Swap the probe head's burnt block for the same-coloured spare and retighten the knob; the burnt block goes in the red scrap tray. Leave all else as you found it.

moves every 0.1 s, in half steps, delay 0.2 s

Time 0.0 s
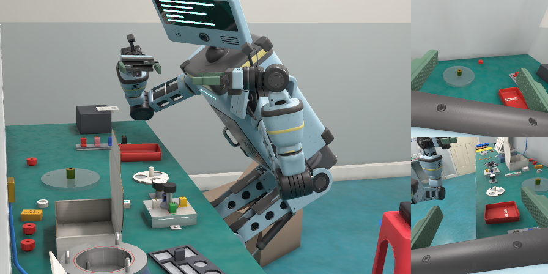C516 R448610821526506404403497474110e440665924 L494594709401507511512508599110e566664708

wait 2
B500502500
B499504499
B498506498
B498508498
B498510498
B498512498
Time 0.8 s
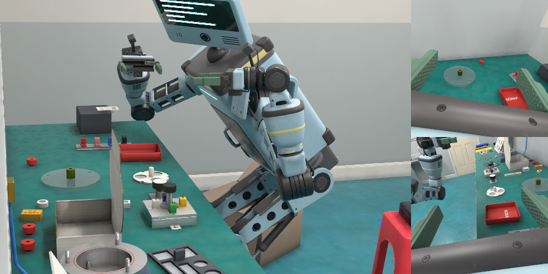C516 R450610820525506403403497475110e442665923 L495594707401507512512509599110e567664706

B497514497
B496515496
B496517496
B496519496
B495521495
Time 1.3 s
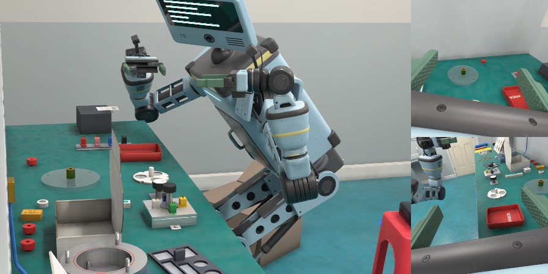C516 R453610815524506403403497476110e446665918 L497594702401507513513509599110e569664701

B495522495
B495524495
B494525494
B494527493
B494529493
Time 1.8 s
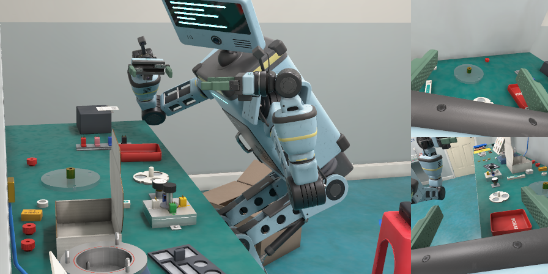C516 R459610805522506403403497478110e455665908 L501594691401508515515508598110e573664687

B493530493
B493531493
B493532493
B493533493
B492534492
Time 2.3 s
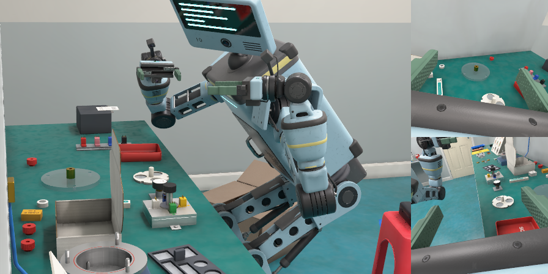C516 R467610793519506402402497480110e466665896 L506594678402507517518509598110e578664672

B492536492
B492537492
B492537491
B492538491
B491539491
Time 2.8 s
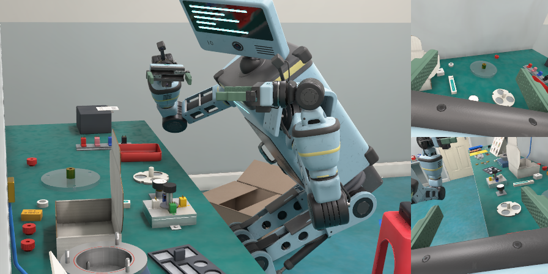C516 R476610778516506402401497484110e478665881 L511594662402507520521508597110e582664654

B491539491
B491539491
B491540491
B491540491
B492540491
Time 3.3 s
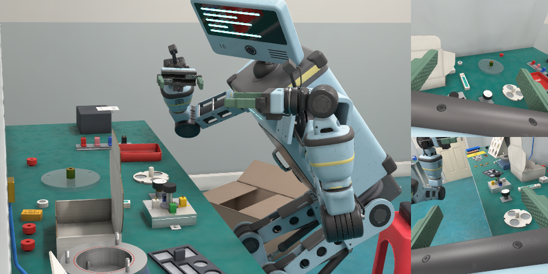C516 R484610763513506401401497487110e488665868 L515594646403508523524509597110e586664638

B492540491
B491540491
B491540491
B491540491
B491540491
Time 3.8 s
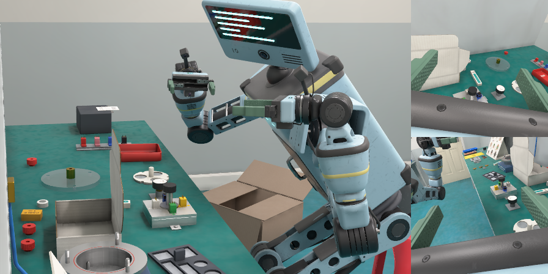C516 R494610744509506401400497490110e503665847 L520594626404507527528509596110e591664613

B491539491
B492539491
B492538491
B492538491
B492537491
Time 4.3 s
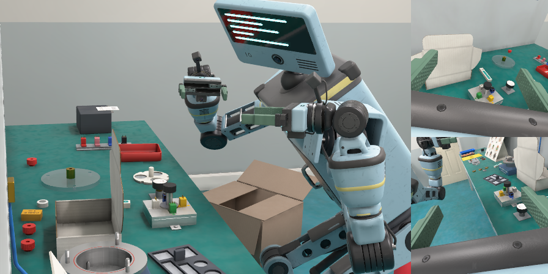C516 R501610727506506400400497494110e514665830 L524594608405507530531508595110e595664593

B492536492
B492535492
B492534492
B493532493
B493531493
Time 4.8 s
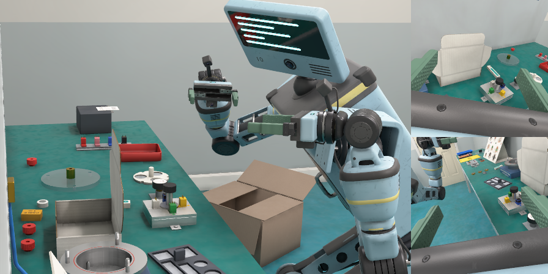C516 R508610712503506400400497497110e524665814 L527594592406507534534508594110e597664575

B493530493
B494529493
B494528494
B494526494
B494524495
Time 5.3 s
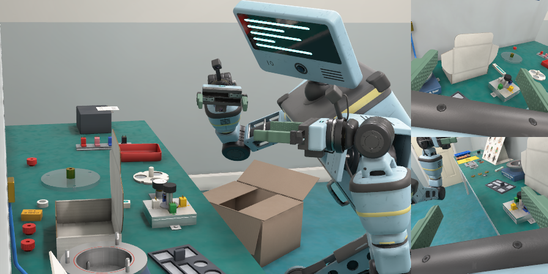C516 R513610698500506400400497500110e532665800 L529594578407507536537508593110e598664559

B495523495
B495521495
B496519495
B496518496
B496516496
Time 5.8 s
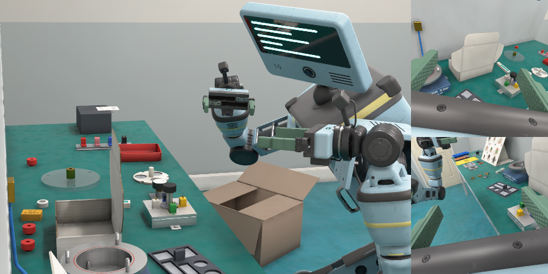C516 R517610688498506400400497502110e538665790 L530594568408507538538508592110e599664547

B497514497
B497513497
B498511498
B498508498
B499506499
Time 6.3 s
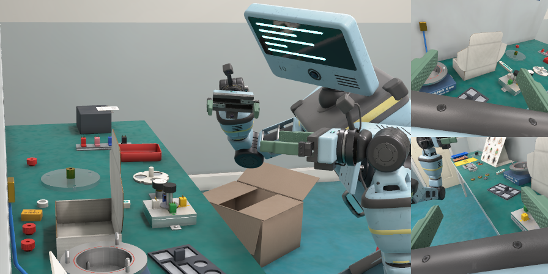C516 R519610682497506400400497503110e541665783 L531594561408507539539508591110e600664540

B499505499
hold
hold
hold
hold
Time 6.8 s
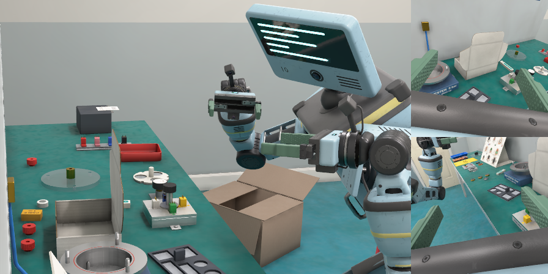C516 R520610680497506400400497503110e542665781 L531594560408507539540508591110e600664538

hold
hold
Le489502502
Le473506506
Le464508508
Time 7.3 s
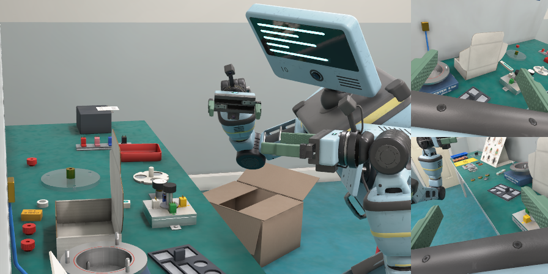C516 R520610680497506400400497503110e542665781 L531594560408507539540509591110e599664538

Le461508508
L501500499e460506509
L501500499500500500460e458504511
L496502504497502500460e468502507
L487504512492504500460e486498502
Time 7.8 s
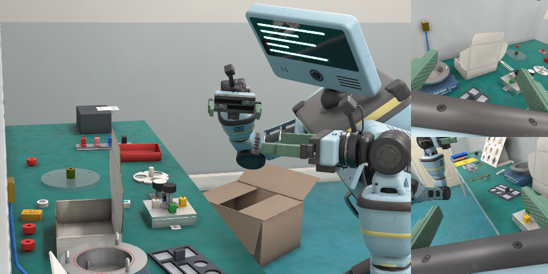C516 R520610680497506400400497503110e542665781 L531594560408507539540508591106e588666541

L476508524482510500460e495494497
L465512536474516501473
L452518551464522502500
L440522565455530503500
L434526576449534503500
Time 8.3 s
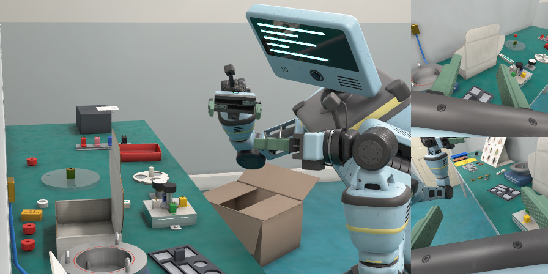C516 R520610680497506400400497503110e542665781 L523597568414515548550527582050e586664540

L435526583446538503500
L446522575452536503500e513408461
L463516557466528504500e532406463
L475510544474520504500e525420474
L479508540477518504500e498438489
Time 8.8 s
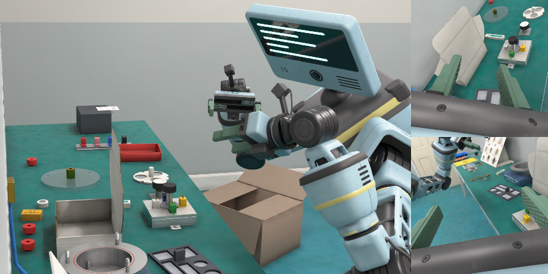C516 R520610680497506400400497503110e542665781 L509603587430537561569556546050e586648533

L478508538479518503500e480454496
L476512543476522503500e444480510
L473514551471528504500e408502526
L470516559469532504500
L469518568463536506500
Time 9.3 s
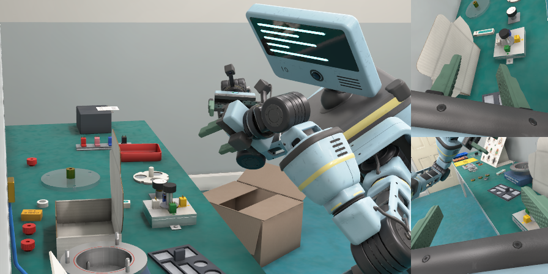C516 R520610680497506400400497503110e542665781 L503606599441549564573566517050e582633531

L467526583453548507500
L464534594443558508500
L464540597440564508500
L467542592439568507500
L466542579439570504500
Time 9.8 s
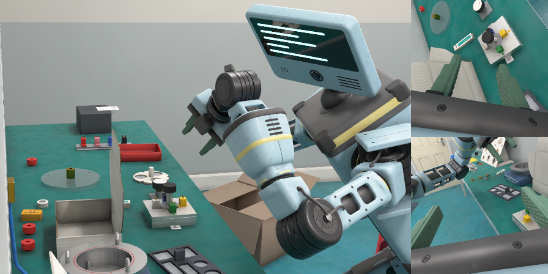C516 R520610680497506400400497503110e542665781 L493614624469577556558562447050e544629553

L465542566441570500500e432440601
L465540550442568495500e457420584
L466538534446564494500e472410576
Re500502500 L469538522456554493500e484424566
Re500502500 L474540516468538494500e493448549
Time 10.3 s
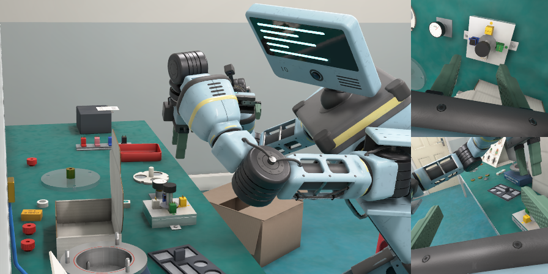C516 R520610680497506400400497503110e542665781 L485624640494598521511521403050e529615574

L485548508482522498500e499478520
L494548503493510501500e501496499
L499538501e505498490
L500524500e502500493
L500510500e500500497
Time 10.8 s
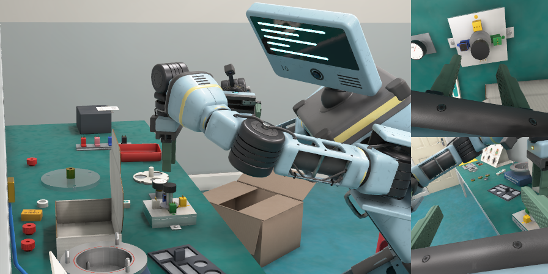C516 R520610680497506400400497503110e542665781 L480637643500600500486500401050e527603584

hold
hold
hold
L500508500500508500494
L501514499500518500500
L501524499500530500500
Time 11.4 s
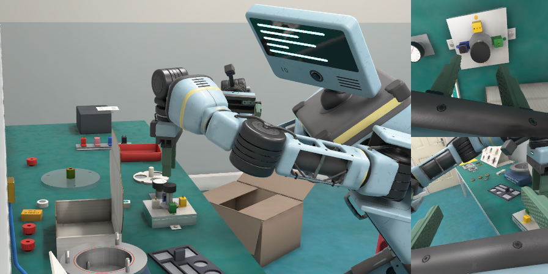C516 R520610680497506400400497503110e542665781 L480638643500600500485500401050e527603584

L503532497500540500500
L503538497500536500500
L501540499500526500500
L501536501
L500526500500504500460
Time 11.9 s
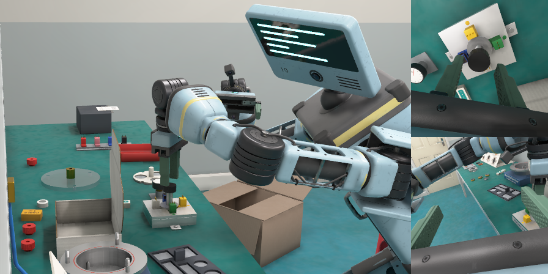C516 R520610680497506400400497503110e542665781 L481646642500600500457500410044e527609581

L500512500500500500460
L500504500500500500464
hold
hold
hold
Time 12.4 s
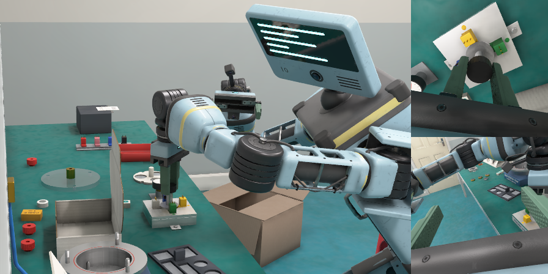C516 R520610680497506400400497503110e542665781 L481651642500600500454500411031e527611581

L500502497500486500500
L500502497499470499500
L499502499500448497500
L499502499501430499500
L499502499501412499500
L499502499503396497500e503488497
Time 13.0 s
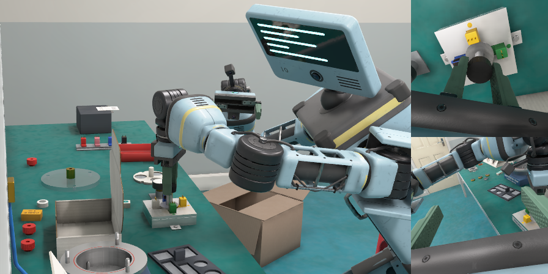C516 R520610681497506400400497503110e542665781 L481651642500600500480499402030e527611581

L499502499503390497500
L499502499503390497500
L499502499503390497500
L499502499503388497500
L500502497501388499500
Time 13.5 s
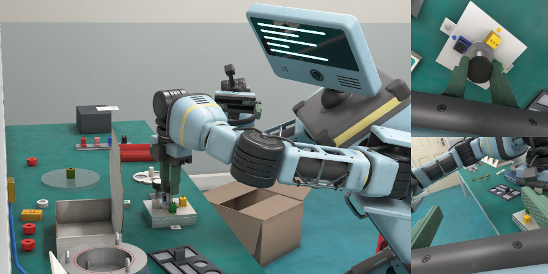C516 R520610680497506400400497503110e542665781 L481651642500600500576500435029e527608581

L500502497500390497500
L500502497500390497500
L499502499500390497500e503486500
L500502497502388496500
L500502497502388496500
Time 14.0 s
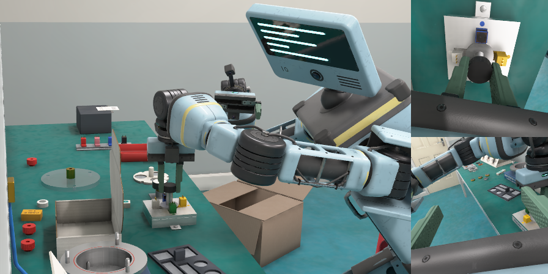C516 R520610680497506400400497503110e542665781 L481651642499600500598501522029e528607581

L500502497500390497500
L500502497500390497500
L500502497502390496500
L501502499502390496500e503484503
L500502500502390496500
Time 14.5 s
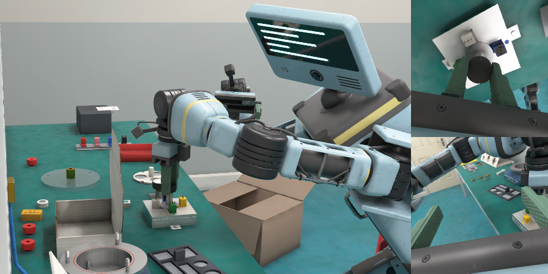C516 R520610681497506400400497503110e542665781 L481651642498600499522501598029e528604581

L500502500502388496500
L500502500503388497500
L500502500503390497500
L500502500503392497500
L500500500503392497500
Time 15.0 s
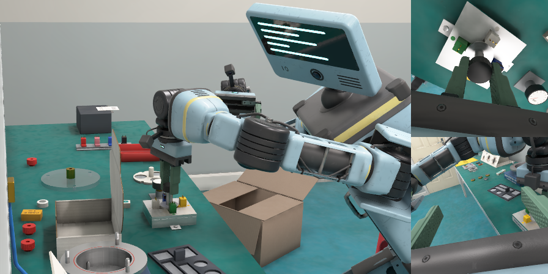C516 R520610680497506400400497503110e542665781 L481651642499600499427500568029e529600581

L500500500502392496500e506486500
L500500500500400497500
L500500500500436497500
hold
hold
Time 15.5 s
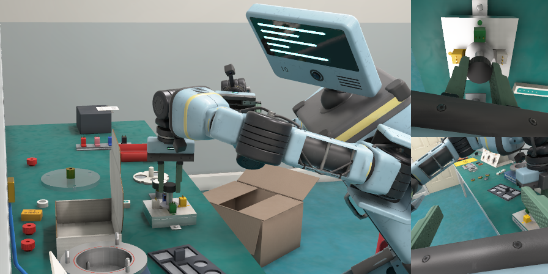C516 R520610680497506400400497503110e542665781 L481651642499600499401499486029e530597582

hold
L500502500501550499513
L500502500500598500500
L500500500500616500500e497514497
L500498500500618500500
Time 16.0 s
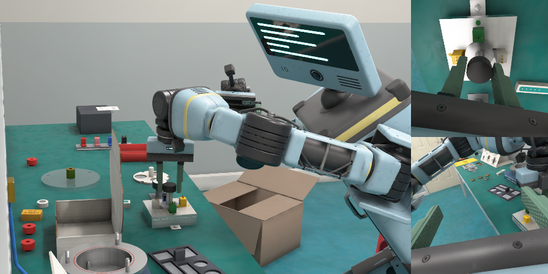C516 R520610680497506400400497503110e542665781 L481651642500600500402500521042e529599581

L500500500501618501500
L501502499500618503500
L499500499500618503500e499508499
L500500500500616503500
L500500500500616503500
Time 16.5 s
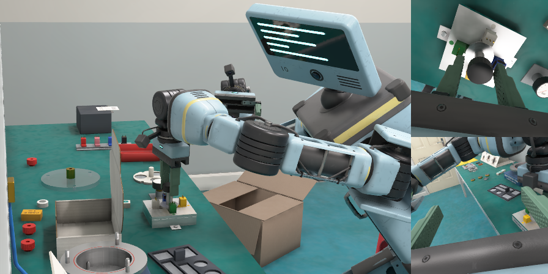C516 R520610680497506400400497503110e542665781 L481651642500600500476500597042e529602581

L500500500499618501500
L500500500500618500500e497508500
L500500500501618501500
L500500500501618501500
L500502500500616503500
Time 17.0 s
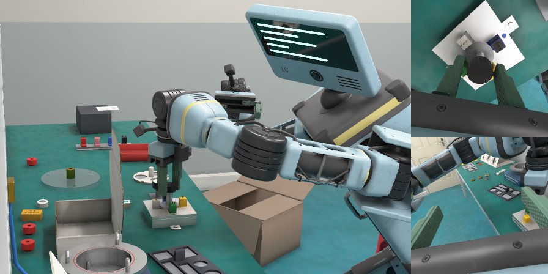C516 R520610680497506400400497503110e542665781 L481651642500600500576500564042e528605581

L500500500500616503500
L500498500500618503500e499502501
L500500500500618500500
L500500500500616500500
L500502500500616503500
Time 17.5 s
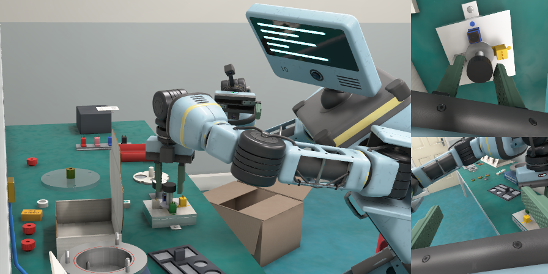C516 R520610680497506400400497503110e542665781 L481650642500600500592500460042e527608581

L500500500500618503500
L500500500500618500500e500504500
L500500500500616500500
L500500500500616503500
L500498500500602503460
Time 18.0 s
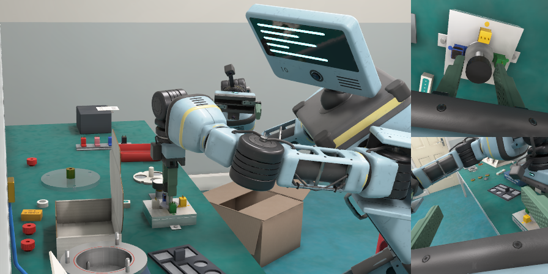C516 R520610680497506400400498503110e541665781 L481651642501600500505500400042e527610581

L500500500500520500460
L500500500500430497467e503494497
L500500497500390497500
L500500497500382497500
L499500499500380497500
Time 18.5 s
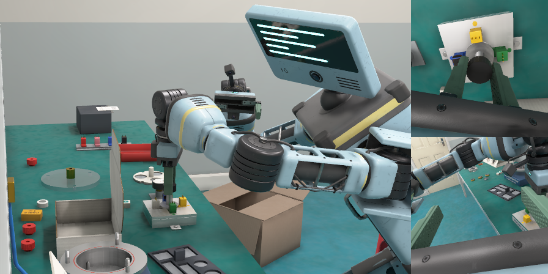C516 R520610680497506400400497503110e541665781 L481651642500600500510500400031e527610581

L499500499500380497500e504490496
L499500499499382499500
L500500497499382499500
L500500497499382499500
L500500497500382497500
